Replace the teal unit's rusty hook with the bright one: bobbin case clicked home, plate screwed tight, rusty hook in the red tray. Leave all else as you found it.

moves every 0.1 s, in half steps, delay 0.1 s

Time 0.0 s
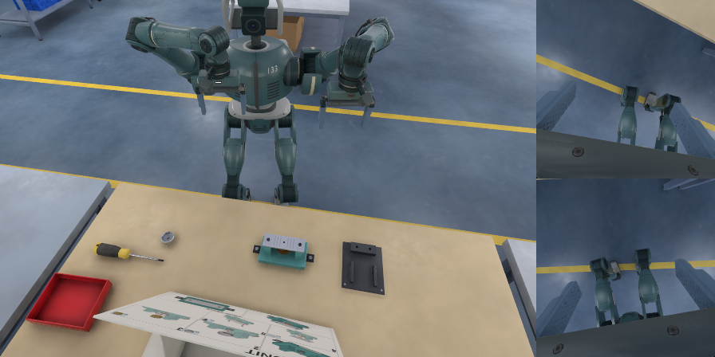C548 R466644447500600500400500501110e405601490 L553642428500600499400500499110e584605495

hold
R500494500 L500494500
R500482500e500482500 L500482500e500482500
R500466500e500464500 L500466500e500464500
R500452500e500454500 L500452500e500454500
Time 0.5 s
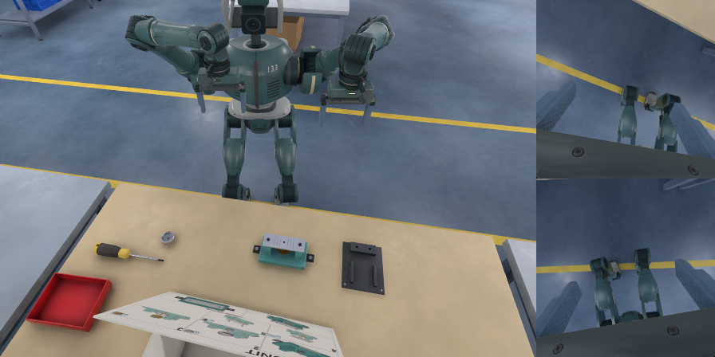C548 R466640447500600500400500501110e405598490 L553638428500600499400500499110e583601494

R500446500e502454501 L500446500e496454499
R500450500e502456501 L500450500e497456500
R500458500e500458500 L500458500e500458500
R500460500e500458500 L500460500e501458498
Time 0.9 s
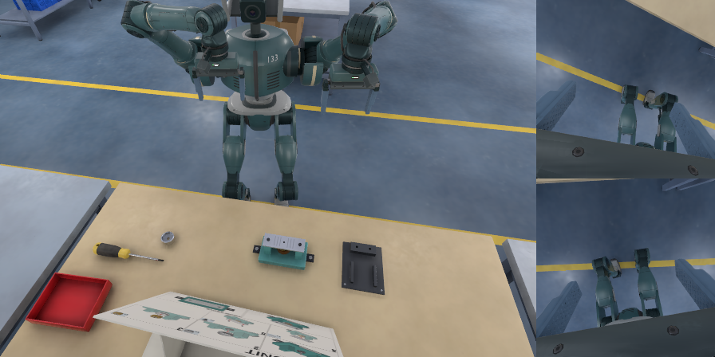C548 R466629447500600500400500501110e405588490 L553627428500600499400500499110e583591494

R500462500e498458499 L500462500e503458500
R500472500e497460498 L500472500e506460502
R500486500 L500488500
hold
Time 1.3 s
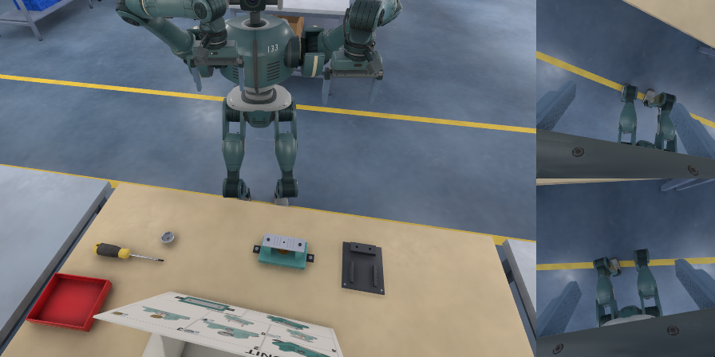C548 R466623447500600500400500501110e405580490 L553621428500600499400500499110e584584495

hold
hold
hold
hold
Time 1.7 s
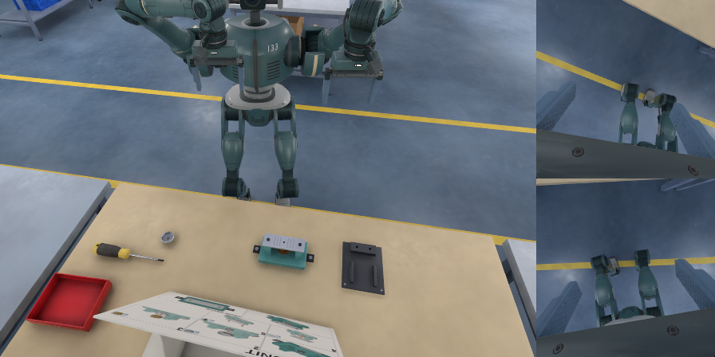C548 R465623447500600500400500501110e405581490 L553621428500600499400500499110e584584495

B503502499
R500500500 B509506498
B516511497
L502502497 B522515495
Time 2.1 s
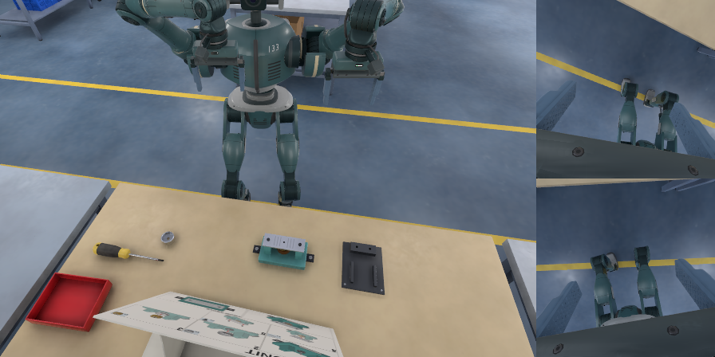C548 R467623444500600500400500501110e407581487 L554621425500600499400500500110e586584491

B528519493
B533522492
B538526491
B542529490
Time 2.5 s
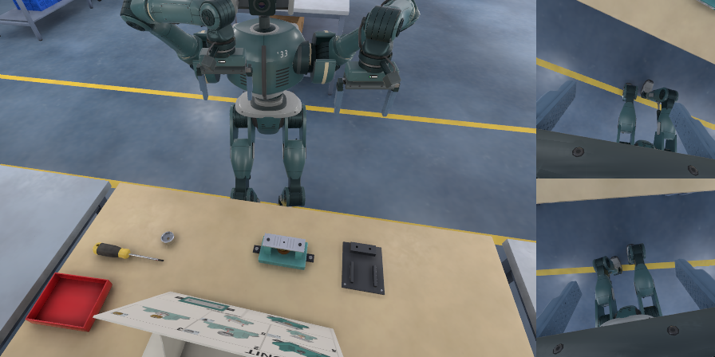C548 R474623431500600500400500503110e414581475 L561621409500600499400500502110e593584475

B547531489
B550534488
B552535488
B554537487
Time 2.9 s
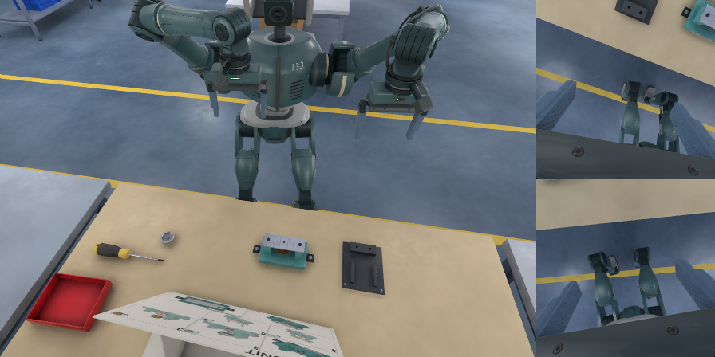C548 R484623410500600500400500507110e426581456 L570621386500600499400500506110e605584450

B556537487
B557538487
B557538487
B555537487
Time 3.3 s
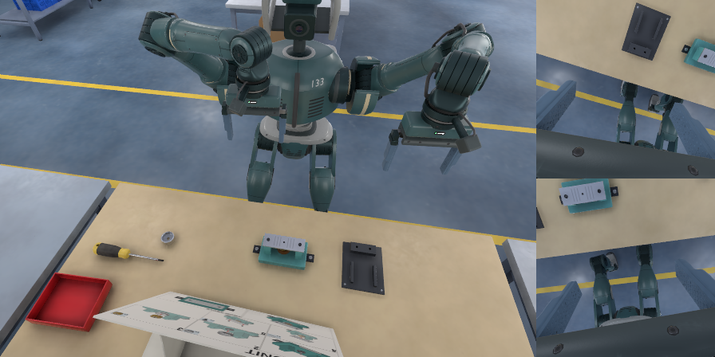C548 R495623386500600500401500511110e438581435 L580621358500600500400500510110e617584421

B553535487
B550534488
B548532489
B544530490
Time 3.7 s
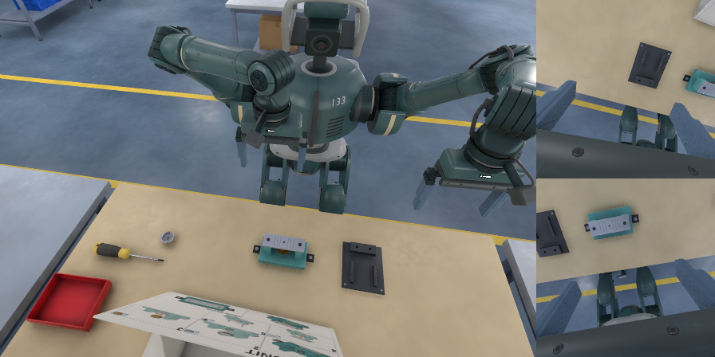C548 R503623364500600500401500514110e449581414 L587621333500600500401500513110e627584394

B540527491
B535523492
B529520493
B523516494
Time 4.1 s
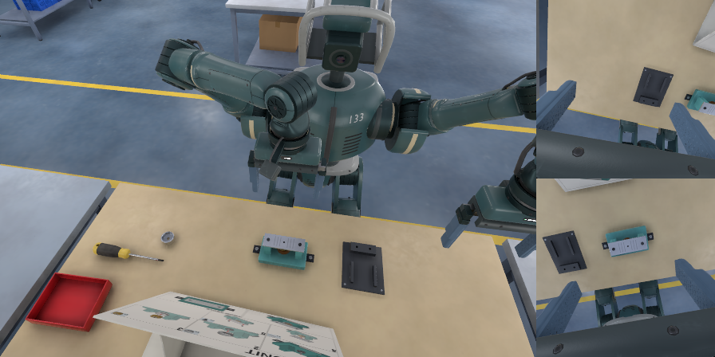C548 R509623348500600501401500517110e456581400 L592621315500600500401500516110e633584376

B517512496
B511507497
hold
hold
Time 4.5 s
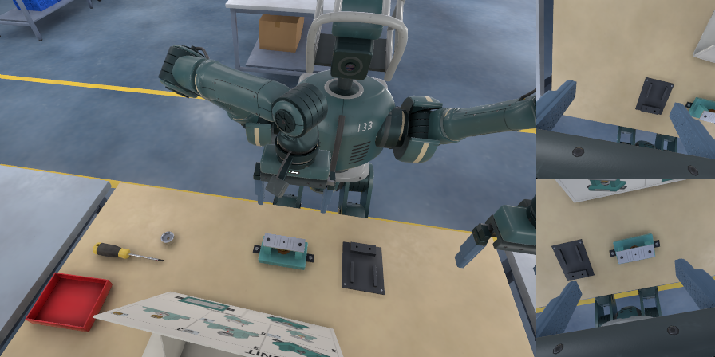C548 R511623342500600501402500518110e458581395 L593621309500600500401500517110e635584369

hold
hold
hold
hold
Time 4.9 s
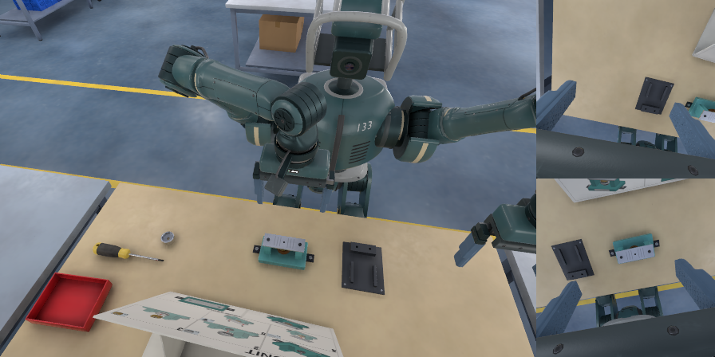C548 R511623343500600500402500518110e458581395 L593621309500600499401500517110e635584369

hold
R486508502500506500460
R466518505500514500460
R437530508500524500460
R416540510499532502464e441518536
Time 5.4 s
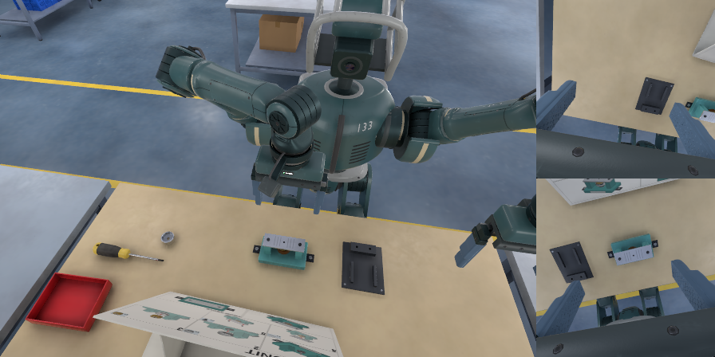C548 R506626344500600500403500524093e452583398 L593621309500600499401500517110e635584369

R405546512499536502500e438522544
R402546515500538503500e440526545
R402548515502538501500e442532542
R403548514500538503500e444534543
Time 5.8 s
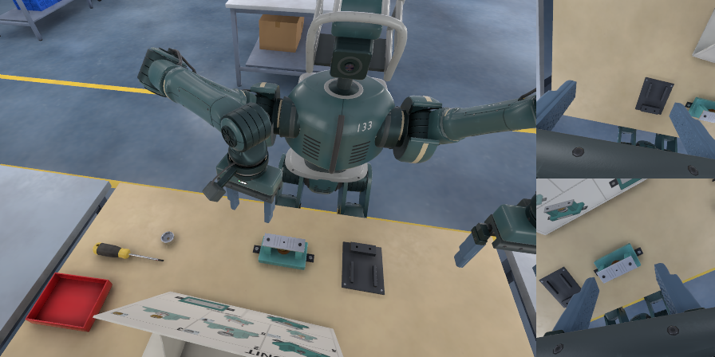C548 R485636346499600500413499550061e439588407 L593621309500600500401500517110e635584369

R403548514499538502500e449536542
R401548514499538502500e448550541
R402548513500536503500e450560535
R401548514500538503500e457556535
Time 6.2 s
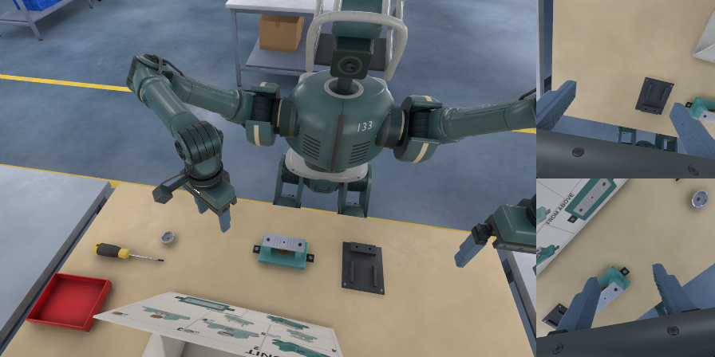C548 R464646349498600500430499572061e428599416 L593621309500600499401500516110e635584369

R403546514499538502500e461556536
R401548514499538502500e464560536
R402548513499538502500
R402548513499538502500
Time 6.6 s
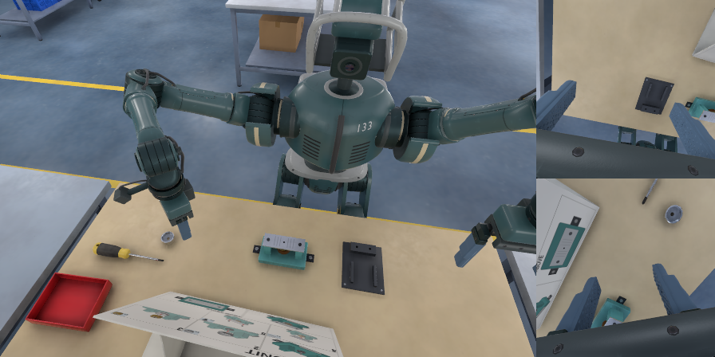C548 R443656352497600501453498588061e420611424 L593621309500600499401500517110e635584369

R405548512498538503500e479552529
R402548513499538504500
R401548514499538502500
R401548514499538502500
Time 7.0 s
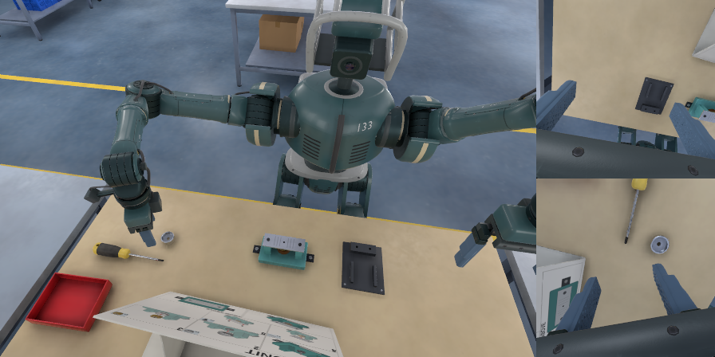C548 R422667355496600501480498598061e416621430 L593621309500600499401500517110e635584369

R402548513498538503500
R405550512498536503500e494532508
R419560510499532502500e496528502
R437568508499524502500e497522498
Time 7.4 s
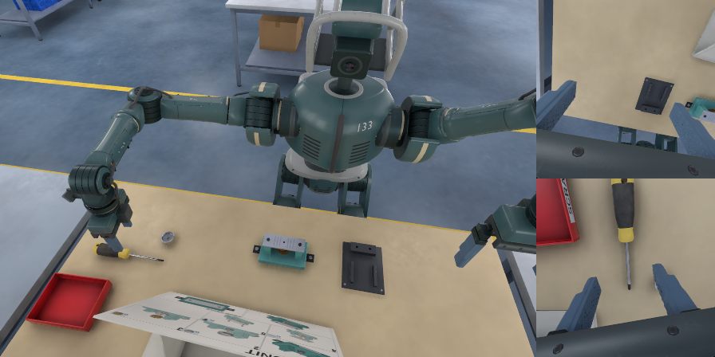C548 R401678358495600501508499600061e415627432 L593621309500600499401500516110e635584369

R463560503499514502500
R487544501499506502500
R497524500
hold
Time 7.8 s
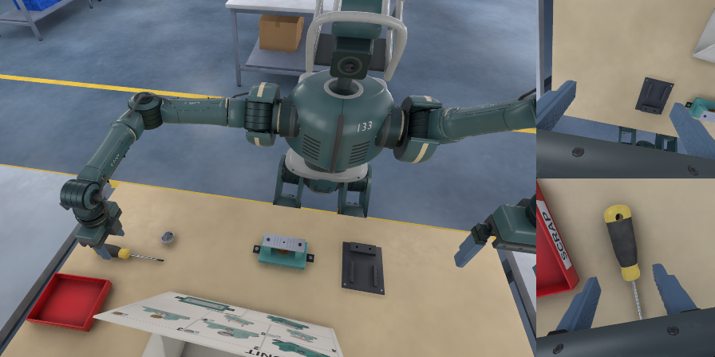C548 R394689359494600501517500599061e415629431 L593621309500600499401500517110e635584369

hold
hold
R500508500
R499520502
R498532503500502500500
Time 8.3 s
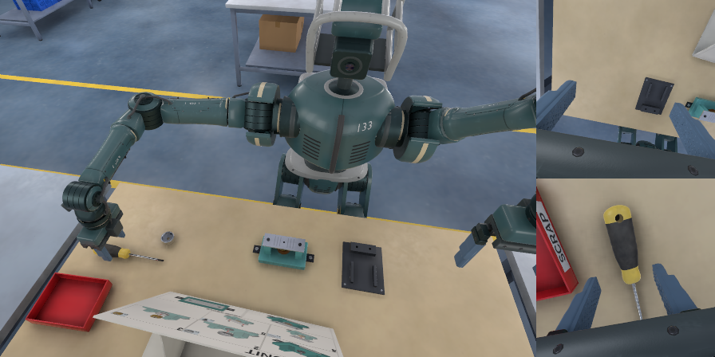C548 R394690359494600501517500599061e415629431 L593621309500600499401500517110e635584369

R498536503
R498534503500502500500
R498524503
R499514502
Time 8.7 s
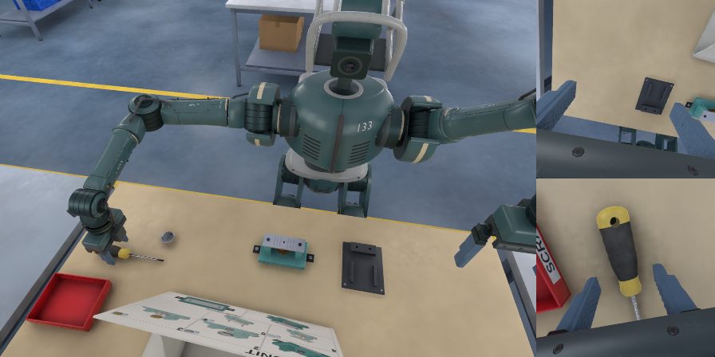C548 R394698360494600501518500598061e415631431 L593621309500600499401500517110e635584369

hold
hold
hold
R500504500
R500508500500500500460
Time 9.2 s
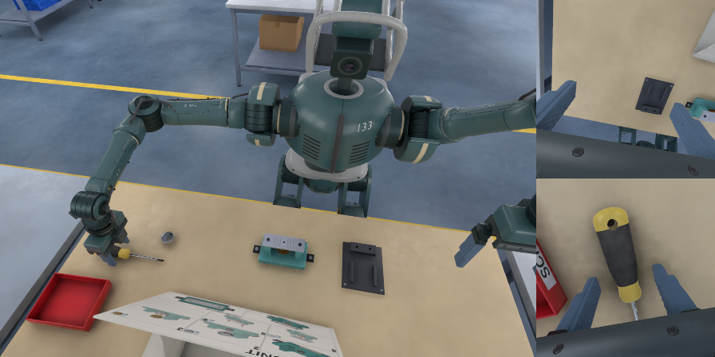C548 R394699360494600501518500598061e415631431 L593621309500600499401500517110e635584369

R499508502500500500460
R500504500500500500460
R500500500500500500460
R500500500500500500460
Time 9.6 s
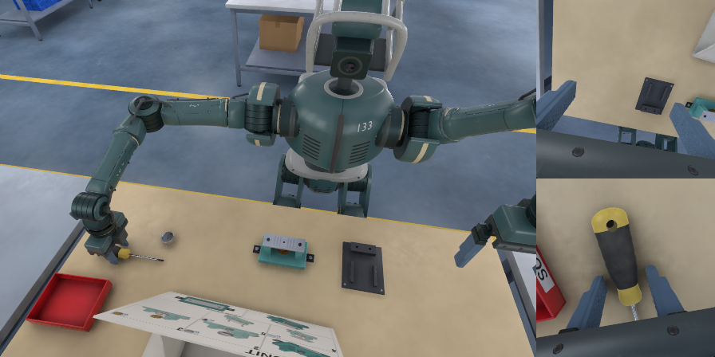C548 R394700360494600501518500598037e415631431 L593621309500600499401500517110e635584369

R500500500500500500467
hold
hold
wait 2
R500488500
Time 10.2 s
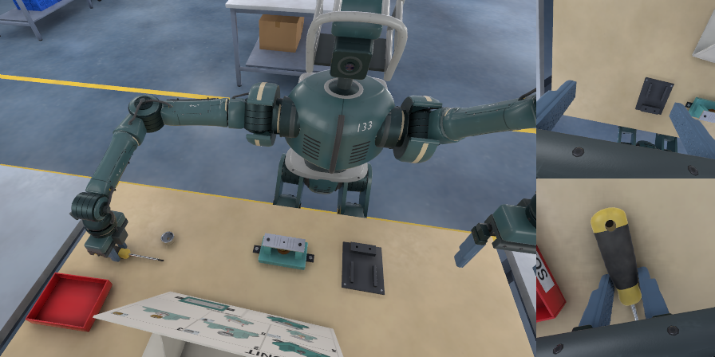C548 R394700360494600501518500598029e415631431 L593621309500600499401500517110e635584369

R502474501
R500452500
R500436500
R500428500
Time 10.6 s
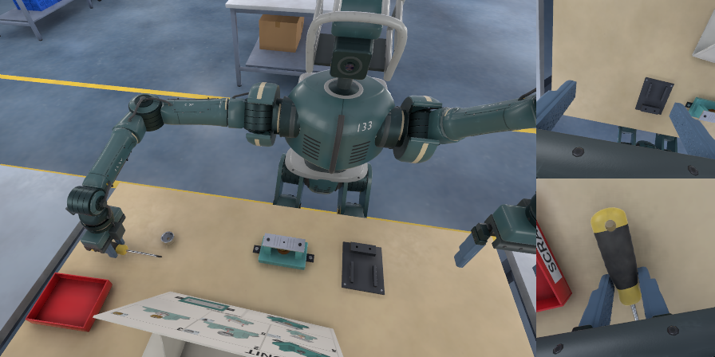C548 R394691360494600501518500598029e415631432 L593621309500600499401500517110e635584369

R500430500
R500444500
R502466501
R500484500
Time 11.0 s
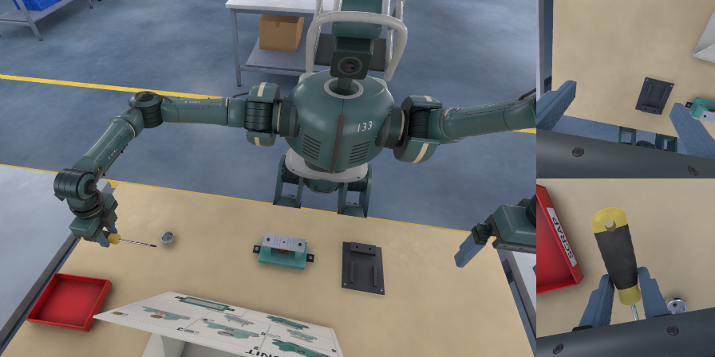C548 R394679360494600501518500598029e415629432 L593621309500600499401500517110e635584369

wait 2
R500500500
hold
B506499497
B512499494
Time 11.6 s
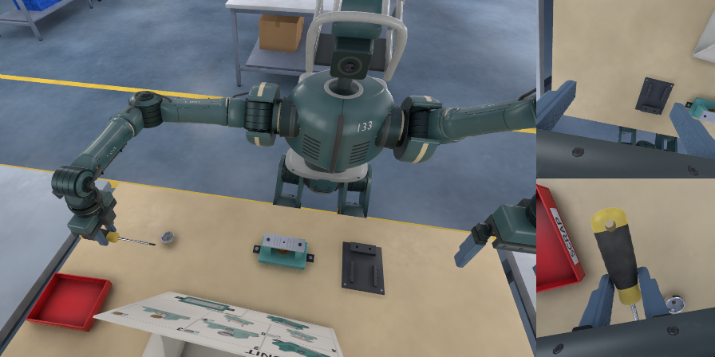C548 R394679360494600501518500598029e414629432 L593621309500600499401500517110e635584368

B513499494
hold
hold
hold
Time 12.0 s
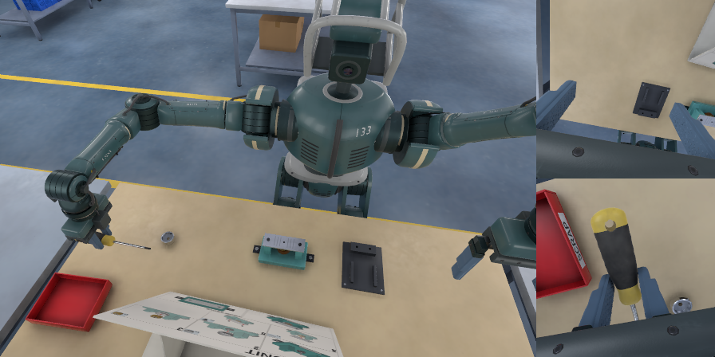C548 R391679358494600501520500598029e414629430 L590621304500600500402500518110e633584364

hold
hold
hold
hold
